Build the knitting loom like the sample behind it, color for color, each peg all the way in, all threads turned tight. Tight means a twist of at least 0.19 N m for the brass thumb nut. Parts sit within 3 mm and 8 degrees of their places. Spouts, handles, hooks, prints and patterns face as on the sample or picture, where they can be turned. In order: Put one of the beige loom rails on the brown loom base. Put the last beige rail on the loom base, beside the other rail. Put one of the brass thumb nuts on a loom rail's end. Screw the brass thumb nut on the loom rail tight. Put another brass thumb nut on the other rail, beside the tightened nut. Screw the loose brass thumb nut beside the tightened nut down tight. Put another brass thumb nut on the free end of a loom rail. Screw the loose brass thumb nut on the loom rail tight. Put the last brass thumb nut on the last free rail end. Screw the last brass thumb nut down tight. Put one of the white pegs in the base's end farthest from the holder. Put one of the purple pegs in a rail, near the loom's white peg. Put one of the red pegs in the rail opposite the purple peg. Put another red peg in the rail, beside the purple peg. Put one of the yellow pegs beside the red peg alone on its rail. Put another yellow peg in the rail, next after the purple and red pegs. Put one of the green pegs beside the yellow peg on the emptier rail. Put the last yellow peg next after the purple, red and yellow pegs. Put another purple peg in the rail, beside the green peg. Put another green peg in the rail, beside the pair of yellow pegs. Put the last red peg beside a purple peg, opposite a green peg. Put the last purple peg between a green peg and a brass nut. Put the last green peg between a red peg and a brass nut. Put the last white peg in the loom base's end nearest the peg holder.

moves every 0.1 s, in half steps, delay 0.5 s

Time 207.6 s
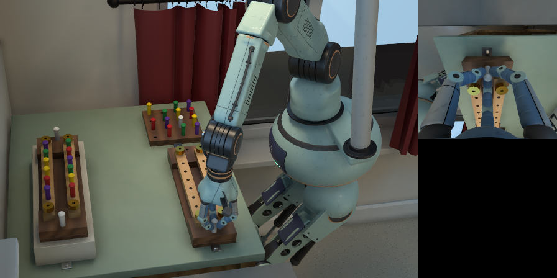C537 R517775533499600499405499532007t500489645i511506646m491506646e546653590

R493448540500498498500t500498501
R490462570i500500501
R487484594502498500500
R485496605
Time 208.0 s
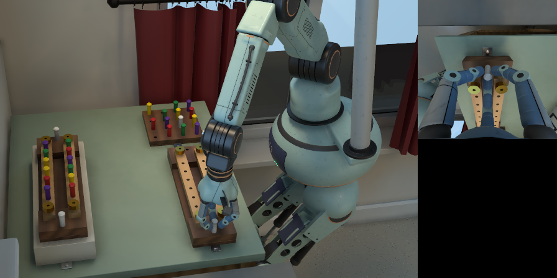C537 R517773533499600499405499532018t500483646i515509646m486509646e546653591

R485500605502498500500
R486502607
R486502607502498500500
R486502607
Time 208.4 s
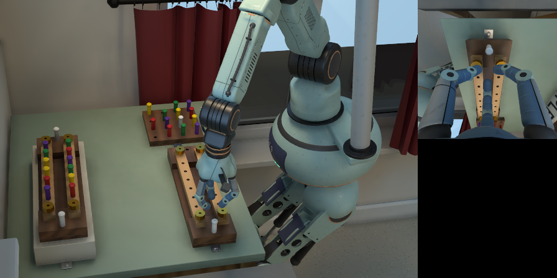C537 R516765542500600499405500531025t500480646i518510646m483510646e548645600

R487502604502498500500
R485502605
R485502605502498500500
R486502607
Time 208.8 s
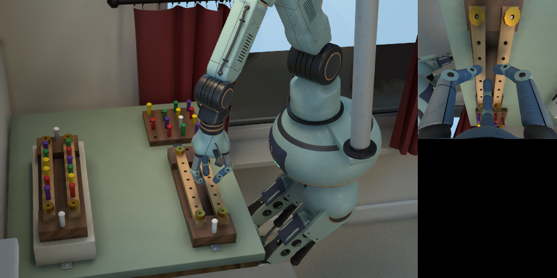C537 R513764568500600499404500529025t500480647i518510647m483510646e549639613

R486502607502498500500
R485502605502498500500
R485502605502498500500
R486504607502498500500
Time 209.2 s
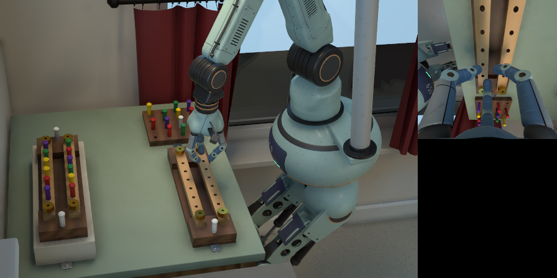C537 R510765588500600499404500528025t500480647i518510647m483510646e552635623

R486504607502498500500
R483502605502498500500
R483502605502498500500
R486502607502498500500
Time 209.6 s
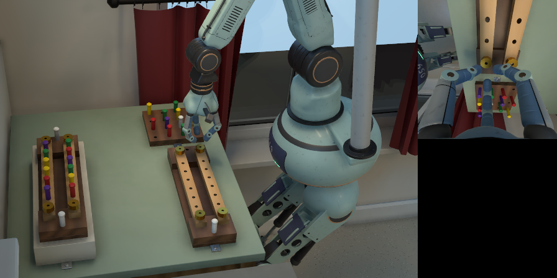C537 R507765614500600499404500527025t500480647i518510647m483510646e554633631

R486502607502498500500
R483504605502498500500
R485506599
R487508582
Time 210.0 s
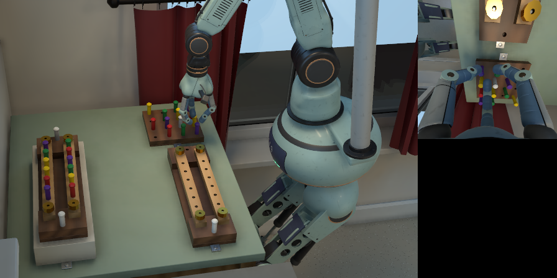C537 R504766637500600499403500525025t500480647i518510647m483510646e554632637

R490510562502498500500
R493510538
R497510520
R498510508
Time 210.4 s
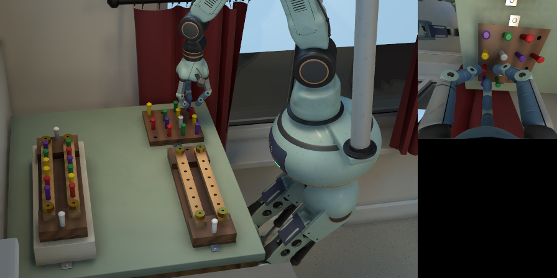C537 R501766659500600499403500524025t500480647i518510647m483510646e550633643

R498508504
hold
hold
hold
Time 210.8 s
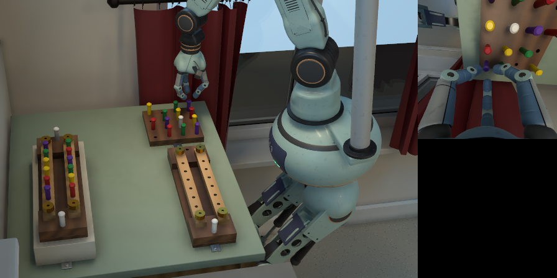C537 R499768671500600500403500523025t500480647i518510647m483510646e546636649

R502510498
R504520498
R504528500500502500500
R502528500t500505500i495497500m503498501
R502524500
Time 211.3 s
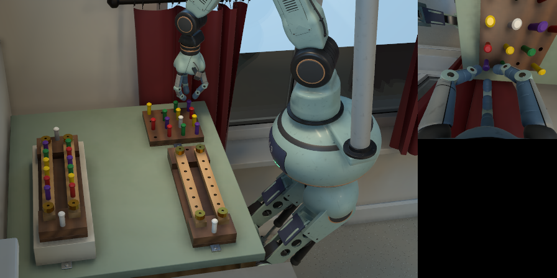C537 R499770672500600500403500523025t500480647i518510647m483510646e544637649

R500518500t500505500i495497500m504498500
R500512500t500505500i494497500m505497500
Rt500505500i495497500m505497500
Rt500505500i494497500m505497500
